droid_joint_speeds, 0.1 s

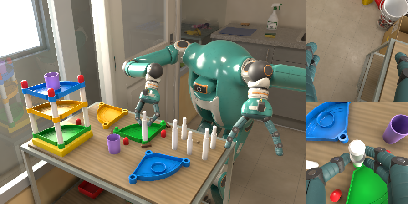R joints 95 37 -55 102 55 -79 137, 575 52 126, 54 34 -77, 55 -83 2, 19, tips 0 -18 145, 12 17 146, -12 18 147. L joints 77 101 -37 96 -103 85 -37, 538 539 240, 46 33 -82, 57 -82 0, 126, tips 0 75 145, 12 -74 147, -12 -74 147. Torso joints 428. Base. Camera 1225 903 759, -57 -69 -45, -77 64 -2

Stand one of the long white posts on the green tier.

[0.00, 0.00, 0.00, 0.00, 0.00, 0.00, 0.00, 0.71, 0.000, -0.064, 0.000, 0.000, 0.061, 0.000, 0.000, 0.055, 0.000, 0.00, 0.00, 0.00, 0.00, 0.00, 0.00, 0.00, 0.00, 0.000, 0.000, 0.000, 0.000, 0.000, 0.000, 0.000, 0.000, 0.000, 0.000, 0.000, 0.000, 0.00]
